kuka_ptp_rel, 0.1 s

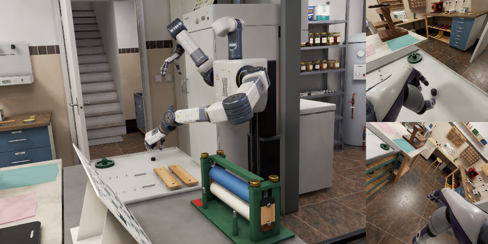R joints 148 16 74 104 68 94 56, 193 -596 379, 0 0 -100, 100 0 0, 96, tips 15 -12 123, 21 106 124, 4 106 125, -13 107 122, -28 104 102. L joints 73 46 -92 108 62 -35 60, 522 40 73, -18 -46 -87, -93 36 0, 21, tips 15 -22 124, 15 -72 125, 6 -44 75, -10 -40 66, -21 -39 60. Torso joints 750. Base. Camera 914 1488 501, -34 -92 -20, -93 36 -6

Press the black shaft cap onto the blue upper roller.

R: PTP_REL {A1 0.07, A2 -0.04, A3 -0.10, A4 0.08, A5 -0.06, A6 0.04, A7 -0.09}
L: PTP_REL {A1 -0.96, A2 -1.00, A3 -0.05, A4 -1.18, A5 -1.05, A6 0.54, A7 0.24}
L: GRIP(21.0)
